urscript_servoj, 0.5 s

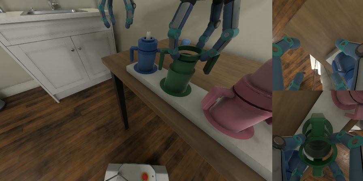R joints 85 41 -73 117 92 -92 -29, 360 -103 925, -2 -5 -100, -52 85 -4, 57, tips 0 -34 123, 35 0 123, 0 36 123, -35 0 123. L joints 93 27 -75 64 -86 89 6, 551 73 944, 0 0 -100, 65 -76 0, 77, tips 0 46 122, 45 0 123, 0 -45 123, -45 0 123. Torso joints 406. Base. Camera 158 2 1000, 71 2 -71, 3 -100 0
servoj([1.4898, 0.7232, -1.2654, 2.0343, 1.5995, -1.6015, -0.5086]) # right
rq_move(141) # right
set_thumb([0.000, -0.034, 0.123]) # right
set_index([0.035, 0.000, 0.123]) # right
set_middle([0.000, 0.036, 0.123]) # right
set_ring([-0.035, 0.000, 0.123]) # right
servoj([1.6176, 0.4671, -1.3159, 1.1096, -1.5023, 1.5601, 0.1038]) # left
rq_move(98) # left
set_thumb([0.000, 0.046, 0.122]) # left
set_index([0.045, 0.000, 0.123]) # left
set_middle([0.000, -0.045, 0.123]) # left
set_ring([-0.045, 0.000, 0.123]) # left
set_torso([0.406])
set_base([0.000, 0.000, 0.0000])

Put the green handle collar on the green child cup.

servoj([1.4978, 0.6939, -1.2941, 2.0059, 1.5970, -1.6309, -0.5064]) # right
rq_move(171) # right
set_thumb([0.000, -0.021, 0.119]) # right
set_index([0.015, 0.002, 0.117]) # right
set_middle([0.000, 0.015, 0.116]) # right
set_ring([-0.015, 0.002, 0.117]) # right
set_index([0.046, 0.000, 0.123]) # left
set_middle([0.000, -0.046, 0.123]) # left
set_ring([-0.046, 0.000, 0.123]) # left
set_base([0.000, 0.000, -0.0006])
